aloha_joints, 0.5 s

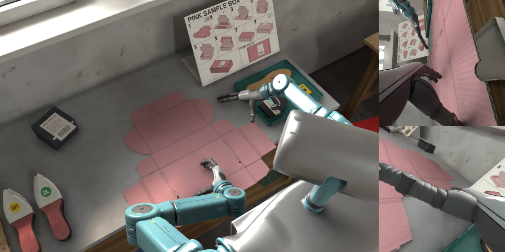R joints 49 28 -26 46 83 -58 -52, 604 -278 768, -4 28 -96, 80 58 14, 96, tips 119 -4 46, 27 144 97, 4 153 102. L joints 62 14 -109 110 -10 -94 50, 420 28 797, 53 45 -72, -70 71 -7, 96, tips 15 12 123, 21 -106 124, 4 -107 125. Torso joints 294. Base. Camera -29 344 1931, 49 -29 -82, -51 -86 0
[1.077, 0.249, -1.899, 1.922, -0.166, -1.641, 0.865, 1.00, 0.015, 0.012, 0.123, 0.021, -0.106, 0.124, 0.004, -0.107, 0.125, 0.849, 0.494, -0.459, 0.797, 1.444, -1.013, -0.899, 1.00, 0.119, -0.004, 0.046, 0.027, 0.144, 0.097, 0.004, 0.153, 0.102, 0.294, 0.000, 0.000, 0.000]

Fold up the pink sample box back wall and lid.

[0.990, 0.205, -2.010, 1.833, -0.496, -1.741, 0.921, 1.00, 0.016, 0.013, 0.123, 0.021, -0.106, 0.124, 0.004, -0.107, 0.125, 0.848, 0.495, -0.460, 0.801, 1.443, -1.012, -0.896, 1.00, 0.122, 0.001, 0.031, 0.028, 0.146, 0.094, 0.004, 0.153, 0.102, 0.294, 0.000, 0.000, 0.000]
